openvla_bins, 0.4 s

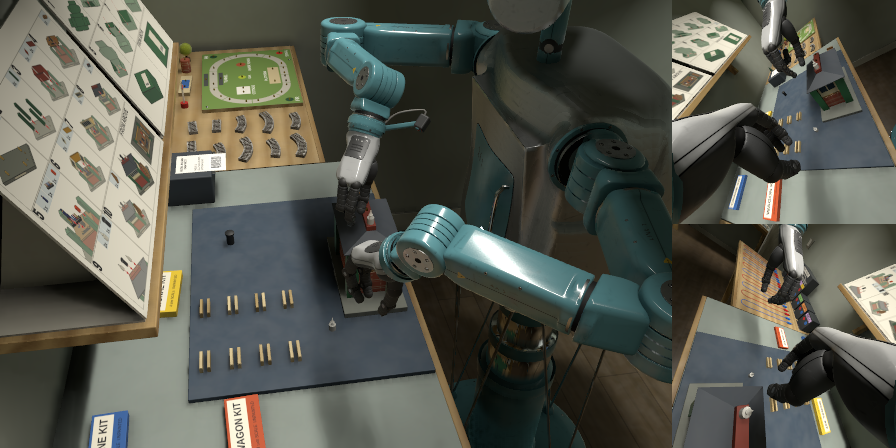R 35 -19 1195, -2 82 57, -46 50 -73, 13, tips 15 27 124, 16 67 126, 6 43 74. L 57 113 1028, -3 78 63, 63 51 -59, 25, tips 15 -27 124, 21 -67 126, 4 -67 125. Base. Camera 915, -1 -80 -60

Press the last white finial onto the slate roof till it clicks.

113 168 128 128 174 162 36 128 128 128 128 128 128 128 128 128 128 128 128 128 128 128 67 128 128 128 128 128 128 128 128 128 128 128 128
